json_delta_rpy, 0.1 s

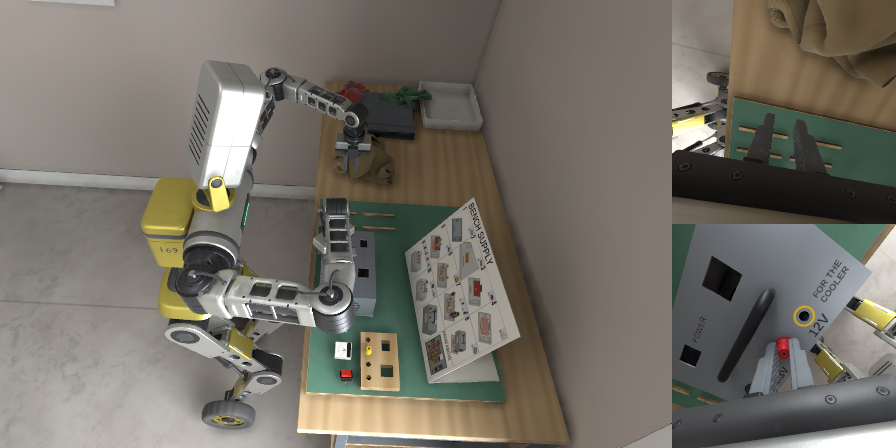R 336 4 948, 1 0 -100, -71 -70 -1, 14. L 385 374 965, 0 0 -100, 100 0 0, 23. Base. Camera 310 -742 1988, 2 64 -76, 100 3 5

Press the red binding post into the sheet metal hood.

{"right": {"position": {"x": 0.0, "y": 0.1, "z": 5.9}, "grip": 0.00}}
